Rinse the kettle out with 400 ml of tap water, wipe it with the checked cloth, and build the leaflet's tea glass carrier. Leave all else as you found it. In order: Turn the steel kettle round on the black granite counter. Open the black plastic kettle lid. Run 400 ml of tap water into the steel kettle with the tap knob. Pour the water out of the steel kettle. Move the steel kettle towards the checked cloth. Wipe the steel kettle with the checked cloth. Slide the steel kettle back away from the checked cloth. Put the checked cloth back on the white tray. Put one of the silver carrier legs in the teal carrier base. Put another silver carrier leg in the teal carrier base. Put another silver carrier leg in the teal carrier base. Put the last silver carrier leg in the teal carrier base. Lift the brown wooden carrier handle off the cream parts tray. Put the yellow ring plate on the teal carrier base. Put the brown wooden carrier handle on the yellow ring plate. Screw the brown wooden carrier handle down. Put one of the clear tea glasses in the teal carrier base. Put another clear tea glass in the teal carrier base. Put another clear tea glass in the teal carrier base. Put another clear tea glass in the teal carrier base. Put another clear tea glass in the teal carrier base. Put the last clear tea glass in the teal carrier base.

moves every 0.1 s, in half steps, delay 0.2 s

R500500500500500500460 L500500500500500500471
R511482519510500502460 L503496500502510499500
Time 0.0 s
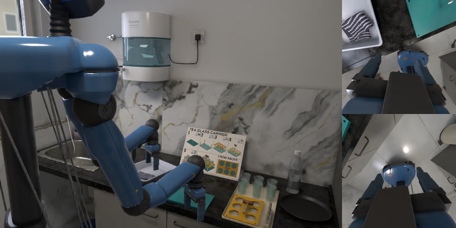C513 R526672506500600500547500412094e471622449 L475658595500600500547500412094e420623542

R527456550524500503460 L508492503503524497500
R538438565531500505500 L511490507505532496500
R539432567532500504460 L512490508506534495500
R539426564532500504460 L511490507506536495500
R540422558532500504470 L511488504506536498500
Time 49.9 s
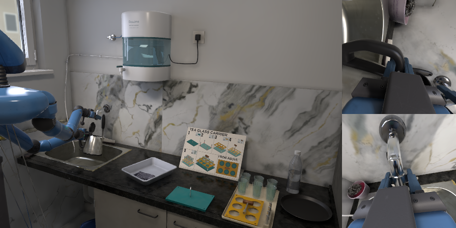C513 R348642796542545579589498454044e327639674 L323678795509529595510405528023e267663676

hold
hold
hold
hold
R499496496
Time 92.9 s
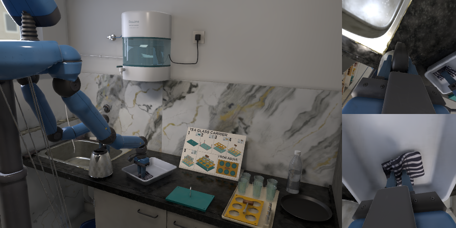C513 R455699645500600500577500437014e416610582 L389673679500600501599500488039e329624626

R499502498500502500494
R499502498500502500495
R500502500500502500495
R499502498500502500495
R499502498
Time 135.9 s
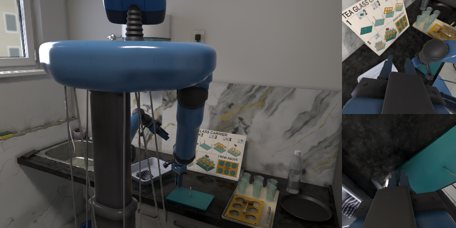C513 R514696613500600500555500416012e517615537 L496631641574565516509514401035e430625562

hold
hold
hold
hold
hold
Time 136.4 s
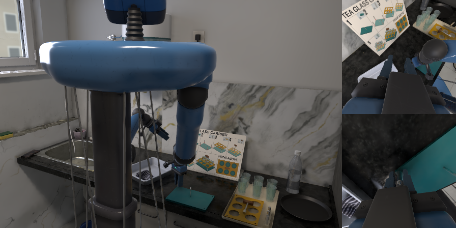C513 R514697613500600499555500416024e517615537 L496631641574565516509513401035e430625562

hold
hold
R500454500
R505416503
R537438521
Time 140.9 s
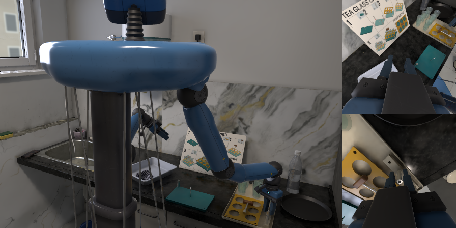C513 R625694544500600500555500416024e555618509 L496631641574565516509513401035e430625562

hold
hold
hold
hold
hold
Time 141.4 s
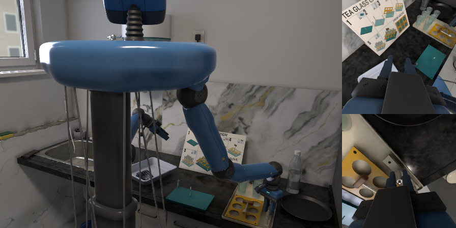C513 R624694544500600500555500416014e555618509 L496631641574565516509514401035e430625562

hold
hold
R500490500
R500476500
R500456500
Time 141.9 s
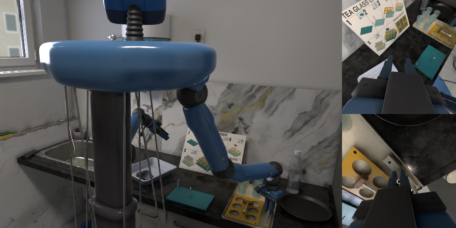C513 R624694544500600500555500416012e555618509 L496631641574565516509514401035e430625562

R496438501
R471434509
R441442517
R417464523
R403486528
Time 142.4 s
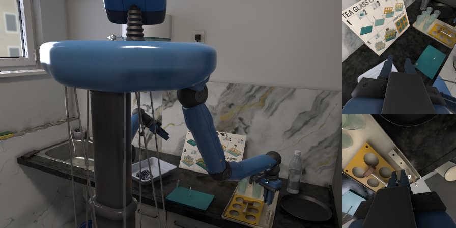C513 R620680545500600500555500416012e551620507 L496631641574565516509514401035e430625562

R397498530
R397500530
R397502530
R397502530
R397500530
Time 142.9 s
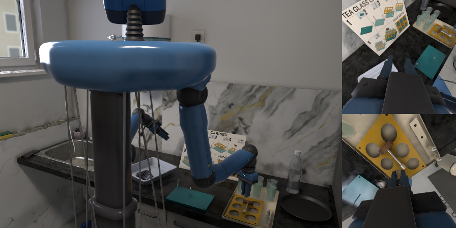C513 R593676553500600500555500416012e534626503 L496631641574565516509513401035e430625562

R395500532
R394502530
R396502529
R397500530
R395500532
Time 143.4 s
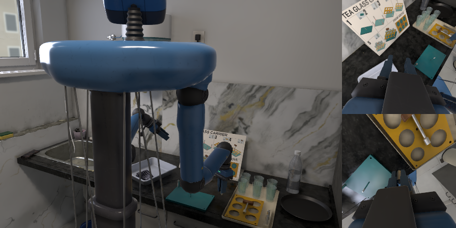C513 R565676562500600500555499416012e522628496 L496631641574565516509514401035e430625562

R395502532
R397502530
R397500530
R395500532
R395500532
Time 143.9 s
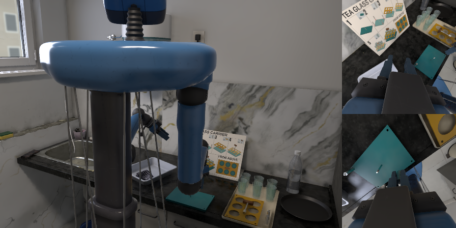C513 R536676571500600500555499416012e519628493 L496631641574565516509514401035e430625562

R397502530
R401510529
R408522528
R423548524
R442568518
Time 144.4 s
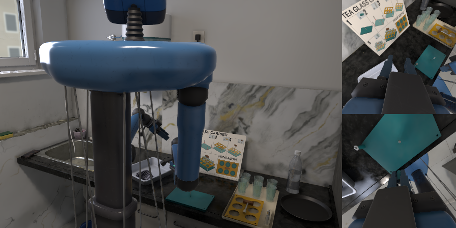C513 R509678579500600500555499416012e518628499 L496631641574565516509514401035e430625562

R468556509
R490532503
R499516498
hold
hold
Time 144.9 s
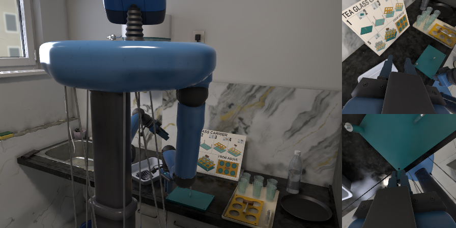C513 R498691582500600500555500416012e515627504 L496631641574565516509513401035e430625562

hold
hold
hold
hold
R498508501
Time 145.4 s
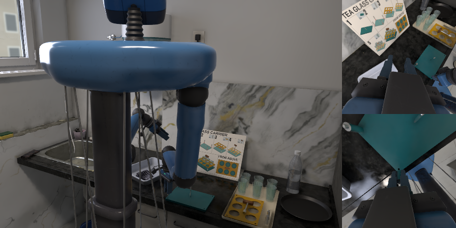C513 R498691582500600500555500416012e515627504 L496631641574565516509513401035e430625562

R497516500
R497518500
R498518501
R500518500
R500516500
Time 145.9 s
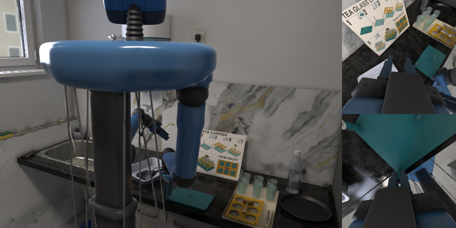C513 R498695582500600500555500416012e515627505 L496631641574565516509514401035e430625562

hold
hold
hold
R500502500500500500512
R500500500
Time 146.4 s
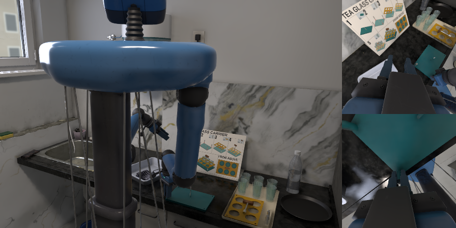C513 R498696582500600500555500416012e515627505 L496631641574565516509514401035e430625562

hold
hold
hold
hold
hold
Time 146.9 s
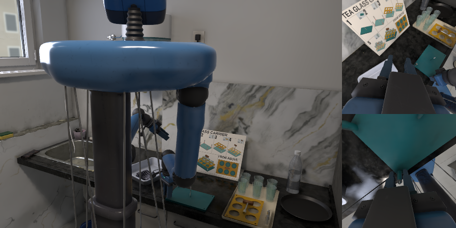C513 R498697582500600500555500416024e515627505 L496631641574565516509513401035e430625562

R500454500
R504410499
R523404490
R545420482
R567446474
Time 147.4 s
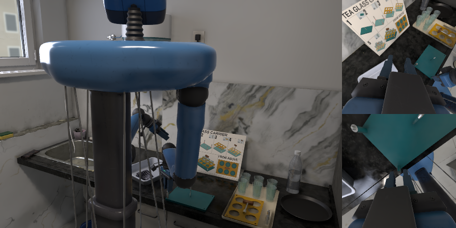C513 R499684582500600500555500416024e515627504 L496631641574565516509513401035e430625562

R585472467
R595488463
R599496462
R601500461
R601500461
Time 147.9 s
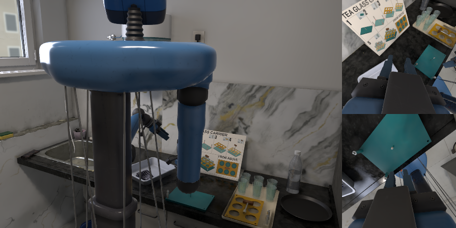C513 R520674574499600500555501416024e518628496 L496631641574565516509513401035e430625562

R599500462
R602500462
R602500462
R601500461
R601500461
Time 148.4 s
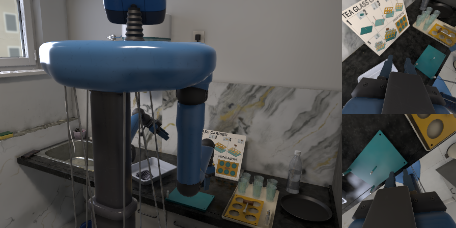C513 R551674562499600500555501416024e518628490 L496631641574565516509514401035e430625562

R601500461
R602500462
R602500462
R601500461
R601498461
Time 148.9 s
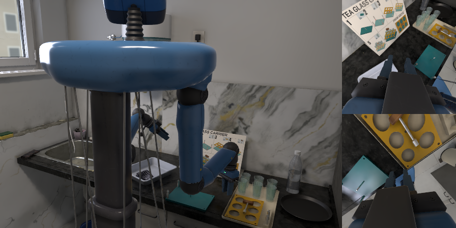C513 R575674553499600500555501416024e522628494 L496631641574565516509514401035e430625562

R602498462
R602500462
R601502461
R597506462
R585526467
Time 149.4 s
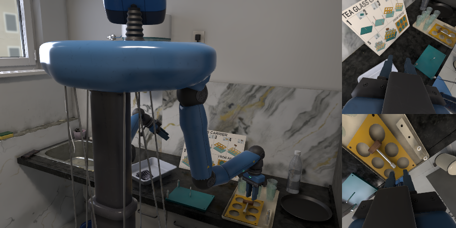C513 R603674542499600500555501416024e534626500 L496631641574565516509514401035e430625562

R567544474
R539532485
hold
hold
hold
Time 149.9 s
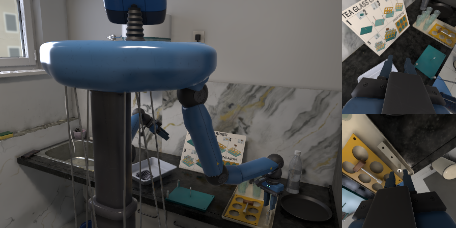C513 R621681535499600500555501416024e547622503 L496631641574565516509514401035e430625562

hold
hold
hold
R500526500
R499550498
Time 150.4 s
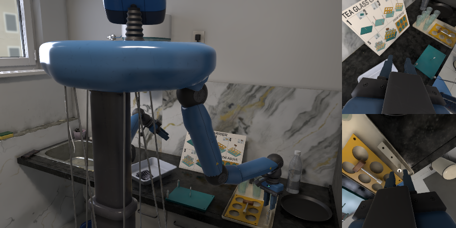C513 R620681535500600500555500416024e547623503 L496631641574565516509514401035e430625562

R499558498
R499556498
R499534498
hold
hold
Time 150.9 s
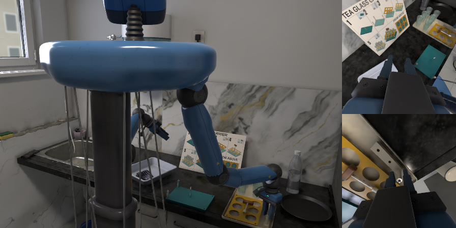C513 R620694535499600500555500416024e548622503 L496631641574565516509514401035e430625562

R500498500500500500476
hold
hold
R500500500
hold
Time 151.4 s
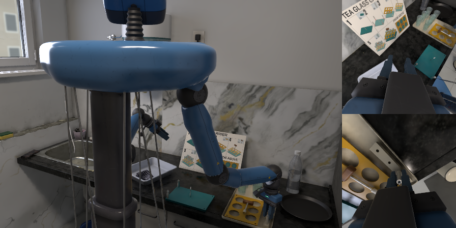C513 R620694535500600500555500416013e548622503 L496631641574565516509514401035e430625562

hold
hold
hold
R500490500
R500478500
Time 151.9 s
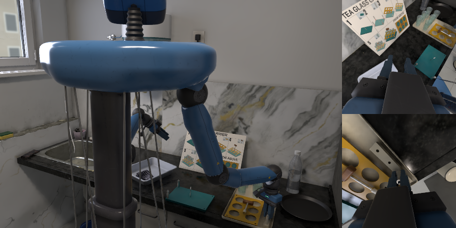C513 R620694535500600500555500416012e548622503 L496631641574565516509514401035e430625562

R500456500
R495438504
R479434518
R458442536500500500500
R441462554
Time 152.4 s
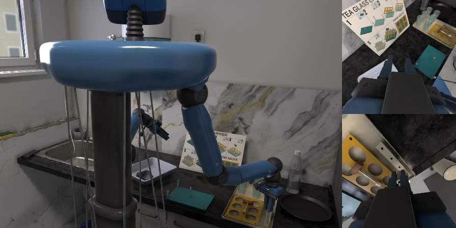C513 R619683536500600500555500416012e547623503 L496631641574565516509514401035e430625562

R430484563
R427496568
R425500569
R424500568
R425500567
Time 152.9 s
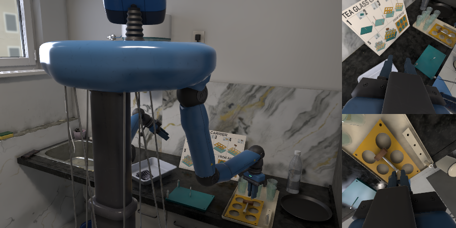C513 R602676552500600500555499416012e539625504 L496631641574565516509513401035e430625562

R425500567
R425500569
R425500569
R425502569
R428510564
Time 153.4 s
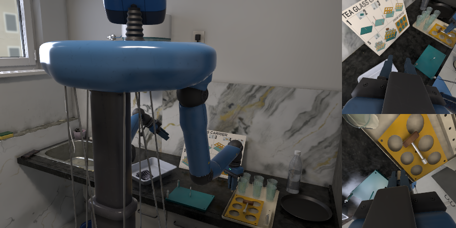C513 R581677571500600500555499416012e533625508 L496631641574565516509514401035e430625562

R436522558
R449548549
R460566537
R477554520
R494532505
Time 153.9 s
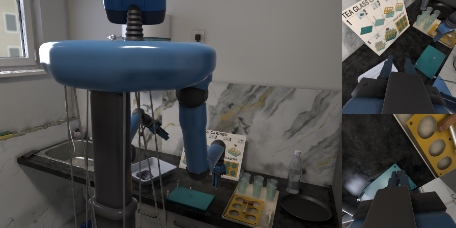C513 R563687588500600499555499416012e530624516 L496631641574565516509514401035e430625562

R502514499
hold
hold
R500500500
hold
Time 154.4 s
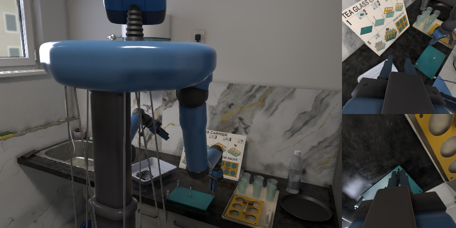C513 R562691589500600500555500416012e530624516 L496631641574565516509514401035e430625562

hold
hold
R497506500
R497514500
R498518501
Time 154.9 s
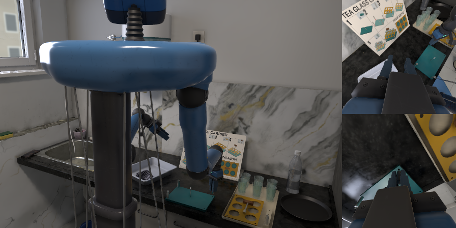C513 R562691589500600500555500416012e530624516 L496631641574565516509513401035e430625562

R498518501
R500518500
R499516498
R500516500
hold
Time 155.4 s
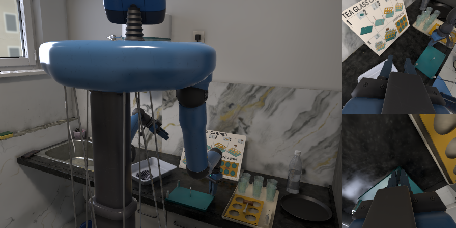C513 R561695589500600500555500416012e530623517 L496631641574565516509514401035e430625562

hold
hold
R501502502500500500512
R501500502
hold
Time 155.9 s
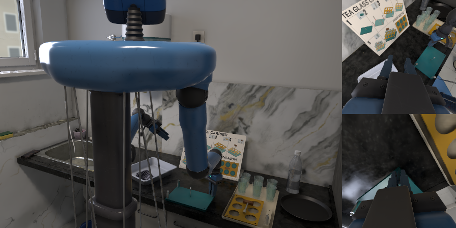C513 R561697589500600500555500416012e530623517 L496631641574565516509514401035e430625562

hold
hold
hold
hold
hold
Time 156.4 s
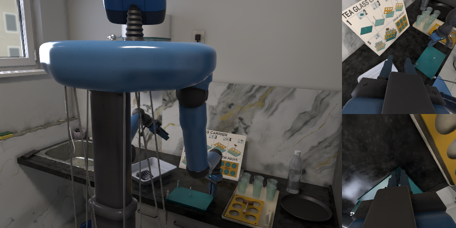C513 R561697589500600499555500416012e530623517 L496631641574565516509514401035e430625562

R500498500
hold
hold
hold
R499454498
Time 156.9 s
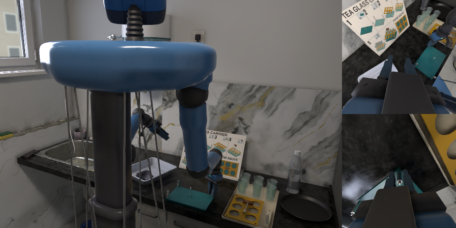C513 R561696589500600500555500416024e530623517 L496631641574565516509513401035e430625562

R503410497
R513400484
R525408468500500500500
R536422459
R544438449
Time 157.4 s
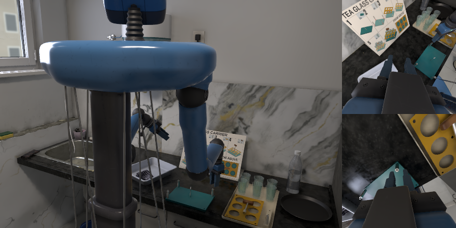C513 R563679587500600500555500416024e530624515 L496631641574565516509513401035e430625562

R553460439
R560478432
R564490427
R567496421
R569500420
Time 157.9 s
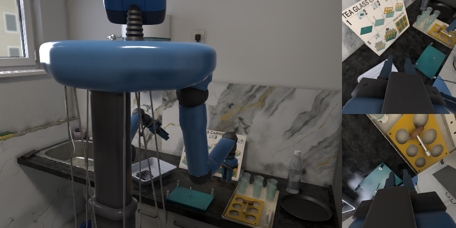C513 R577666571500600501555501416024e531625508 L496631641574565516509513401035e430625562

R567500421
R568500423
R570500422
R568502423
R567506424
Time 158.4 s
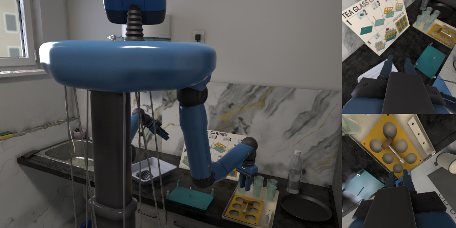C513 R596666549499600501555501416024e534626502 L496631641574565516509514401035e430625562

R562518431
R553534439
R544558449
R533574461
R517550480
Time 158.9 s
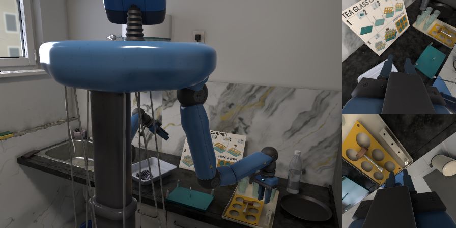C513 R613672530499600501555501416024e539625499 L496631641574565516509514401035e430625562

R506516495
hold
hold
hold
hold
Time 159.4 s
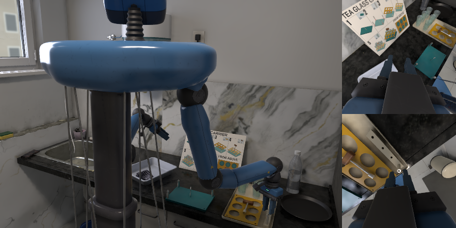C513 R616681526500600500555500416024e541625498 L496631641574565516509514401035e430625562

hold
R500524500
R497550500
R497558500
R500554500
